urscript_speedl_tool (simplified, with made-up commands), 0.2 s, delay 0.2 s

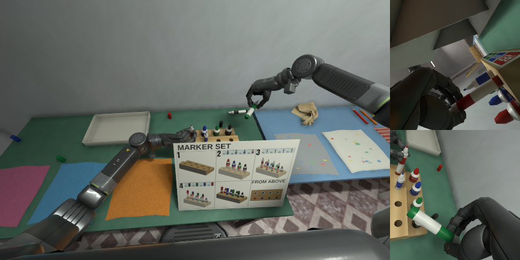R 257 446 488, 0 100 0, -83 0 56, 14, tips 14 29 125, 24 58 125, 7 57 125, -10 43 56, -22 42 51. L -18 535 408, 65 5 76, -76 2 65, 13, tips 16 -32 125, 24 -60 126, 6 -60 124, -10 -43 55, -22 -42 51. Base. Head -4 52. Camera 679, 0 79 62, 100 0 0

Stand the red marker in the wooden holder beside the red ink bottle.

right: speedl(in_tool([0.000, 0.000, 0.000, 0.00, 0.00, 0.00]), a=5)
right: rq_move(255)
right: set_thumb([0.000, 0.000, 0.000])
right: set_index([0.000, 0.000, 0.000])
right: set_middle([0.000, 0.000, 0.000])
right: set_ring([0.000, 0.000, 0.000])
right: set_little([0.000, 0.000, 0.000])
left: speedl(in_tool([0.016, 0.002, 0.000, 0.00, 0.00, 0.00]), a=5)
left: rq_move(254)
left: set_thumb([0.000, 0.000, 0.000])
left: set_index([0.000, 0.000, 0.000])
left: set_middle([0.000, 0.000, 0.000])
left: set_ring([0.000, 0.000, 0.000])
left: set_little([0.000, 0.000, 0.000])
set_base([0.000, 0.000, 0.00])
set_head([0.00, 0.00])
